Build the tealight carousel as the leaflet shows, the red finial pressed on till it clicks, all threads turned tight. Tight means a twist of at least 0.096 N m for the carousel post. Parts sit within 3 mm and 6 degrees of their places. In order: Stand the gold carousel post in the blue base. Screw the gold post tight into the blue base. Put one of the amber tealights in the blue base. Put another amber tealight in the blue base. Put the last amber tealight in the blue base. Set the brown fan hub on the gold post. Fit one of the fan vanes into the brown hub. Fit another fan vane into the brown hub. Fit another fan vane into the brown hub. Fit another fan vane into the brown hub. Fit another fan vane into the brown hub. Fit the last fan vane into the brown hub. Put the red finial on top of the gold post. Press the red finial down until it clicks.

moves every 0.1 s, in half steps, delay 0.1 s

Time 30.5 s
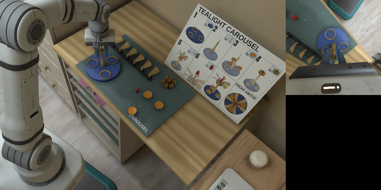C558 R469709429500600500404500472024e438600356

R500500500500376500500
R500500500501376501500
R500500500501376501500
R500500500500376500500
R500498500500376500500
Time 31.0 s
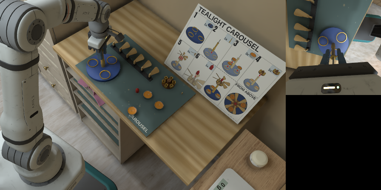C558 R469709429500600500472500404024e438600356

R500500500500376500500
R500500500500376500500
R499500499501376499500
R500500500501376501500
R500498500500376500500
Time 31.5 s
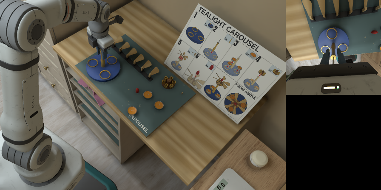C558 R469709429500600500574500433024e438600356

R500500500500376500500
R499500499500374500500
R500500500500376500500
R500500500501376499500
R500500500501376501500
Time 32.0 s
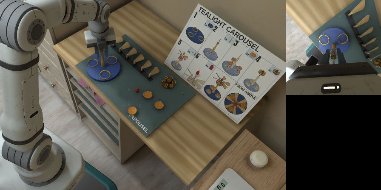C558 R469709429500600500593500537024e438600356

R500498500501376501500
R500500500500376500500
R500500500501374499500
R500500500501374499500
R501498499500376500500
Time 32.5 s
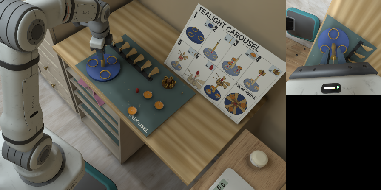C558 R469709429500600500507500600024e438600356

R499498499500376500500
R500500500501384501500
R500500500501426501500
R500500500500472500500
hold
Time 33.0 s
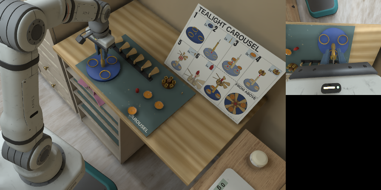C558 R469709429500600500421500561024e438600356

hold
R500500500500500500476
hold
hold
hold
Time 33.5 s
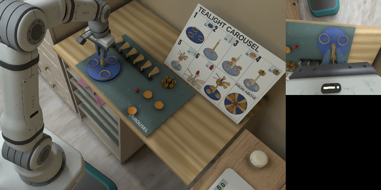C558 R469709428500600500420500559016e438600356

hold
hold
R500500500500550500500
R500500500500600500500
R500500500500622500500
R500500500500624500500
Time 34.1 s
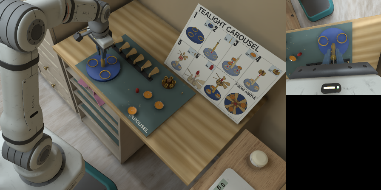C558 R469709429500600500444500583015e438600356

R500500500500624500500
R500500500499624501500
R501500499499624501500
R500500497497624500500
R500500497497624500500
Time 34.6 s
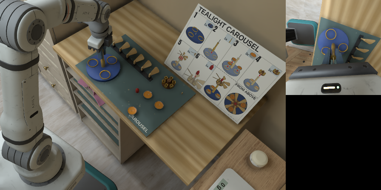C558 R469709429500600500550500587015e438600356

R500500497499626501500
R499500499500626500500
R499500499499624501500
R499500499499624501500
R499500499500624500500
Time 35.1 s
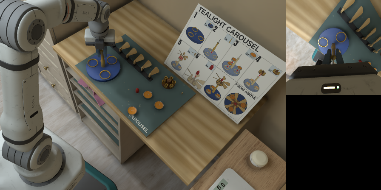C558 R469709429500600500600500493015e438600356

R499500499500624500500
R499500499500624500500
R499500499499626501500
R499500499499626501500
R499500499499624501500
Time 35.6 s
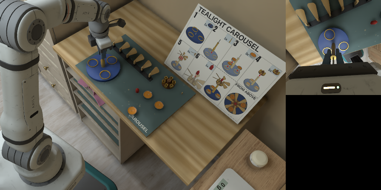C558 R470709429500600500526500404015e438600356

R499500499499624499500
R499500499499624499500
R499500499500624500500
R497500500500624500500
R497500500499626501500
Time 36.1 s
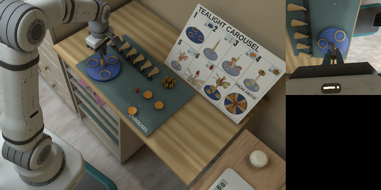C558 R470709428500600500425500434015e438600356

R497500500499626501500
R499500501500616500500
R500500500500574500500
R500500500500530500500
hold
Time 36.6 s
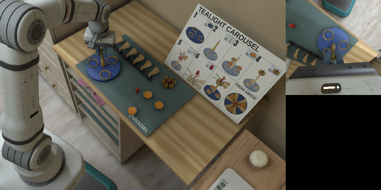C558 R469709428500600500401500515015e438600356

hold
R500500500500500500510
R500500500500500500509
hold
hold
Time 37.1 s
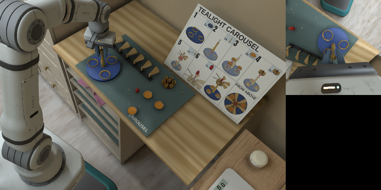C558 R469709428500600500402500518024e438600356

R500498500500490500500
R500498500500450500500
R500500500500406500500
R500500500500382500500
R500500500500376500500
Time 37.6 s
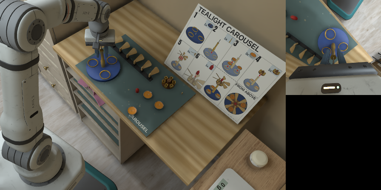C558 R469709429500600500404500473024e438600356

R499500499500374500500
R499500499501374501500
R500500500501376501500
R500500500500376500500
R500500500501376499500
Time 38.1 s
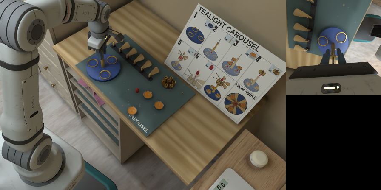C558 R469709428500600500482500402024e438600356

R500498500500376500500
R500498500500376500500
R500500500500376500500
R500500500501376501500
R500500500501376501500
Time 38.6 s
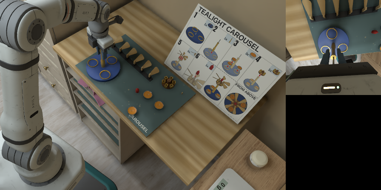C558 R469709429500600500574500432024e438600356

R500500500500374500500
R500500500501374499500
R500500500501376499500
R500500500500376500500
R500500500500376500500
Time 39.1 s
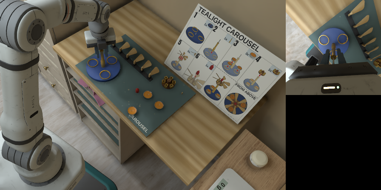C558 R469709429500600500588500547024e438600356

R500498500500376500500
R500498497500376500500
R500500500500376500500
R500500500501376501500
R500500500503376500500
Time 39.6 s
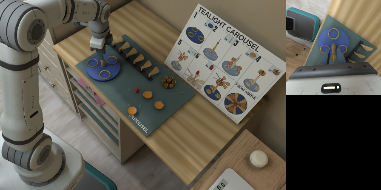C558 R469709428500600499508501600024e438600356

R500500500503376500500
R500500500500382500500
R500500500500424500500
R500500500500470500500
R499498499
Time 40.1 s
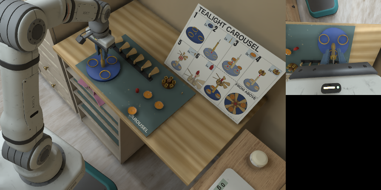C558 R469709429500600500421500561024e438600356

hold
hold
hold
R500500500500500500476
hold
hold
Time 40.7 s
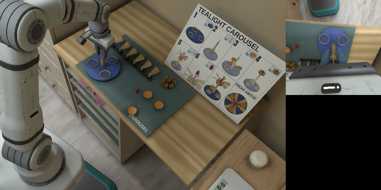C558 R469709428500600500419500559023e438600356

hold
hold
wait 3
R500500500500550500500
R500500500500600500500
R500500500500624500500
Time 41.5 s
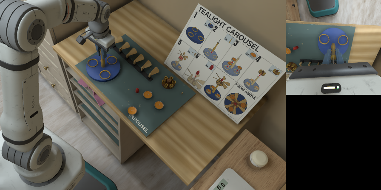C558 R469709428500600500435500576015e438600356

R500500500499624499500
R500500500499624499500
R501500499499624501500
R501500499499624501500
R501500499499624501500
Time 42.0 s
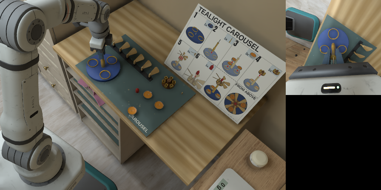C558 R469709429500600500540500592015e438600356

R500500497497626500500
R500500497499626501500
R500500497499624501500
R499500499499624501500
R499500499499624501500
